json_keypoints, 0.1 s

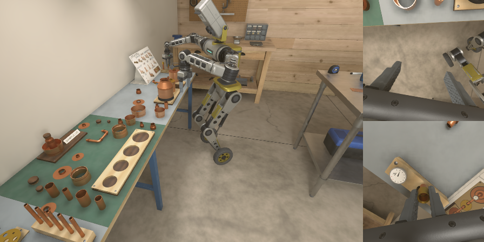R 320 -604 93, 0 -1 -100, 91 41 0, 21. L 400 280 215, 0 1 -100, -73 -68 -1, 85. Base. Camera 729 1350 720, -22 -79 -57, -96 28 -2
{"right": {"points": [319.6, -603.2, 212.9, 301.0, -612.2, 92.9, 338.5, -595.5, 92.9]}, "left": {"points": [399.2, 279.3, 335.0, 361.5, 244.2, 214.6, 437.9, 315.8, 215.4]}, "base": [0.0, 0.0, 0.000]}

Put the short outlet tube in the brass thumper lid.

{"right": {"points": [332.3, -566.3, 229.0, 319.4, -572.5, 109.0, 345.3, -561.0, 109.0]}, "left": {"points": [399.2, 279.4, 334.9, 361.6, 244.3, 214.6, 437.9, 315.8, 215.3]}, "base": [0.1, 0.0, 0.000]}
